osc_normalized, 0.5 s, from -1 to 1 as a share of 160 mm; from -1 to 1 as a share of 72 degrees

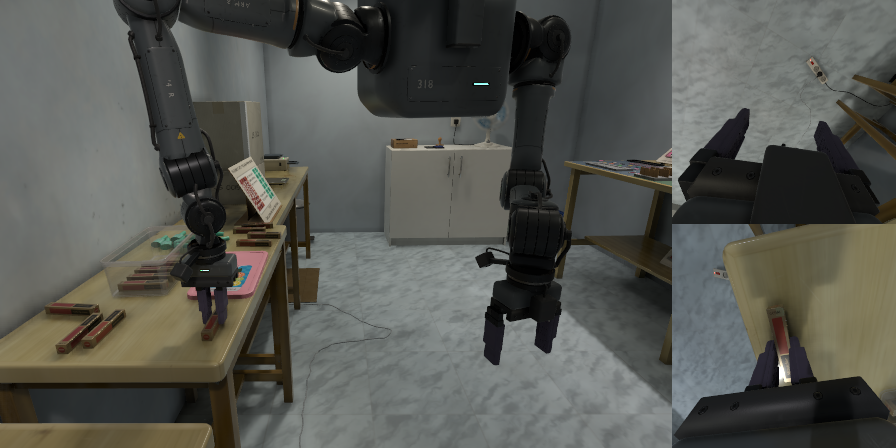R 131 -532 21, 0 -1 -100, -28 -96 1, 19. L 390 -38 14, 0 0 -100, 0 -100 0, 94. Base. Camera 836 -485 408, -92 27 -29, 28 96 -1

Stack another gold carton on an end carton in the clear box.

[0.000, -0.004, 0.108, 0.000, 0.000, 0.000, 0.74, 0.000, 0.000, 0.000, 0.000, 0.000, 0.000, -1.00, 0.000, 0.000, 0.000]
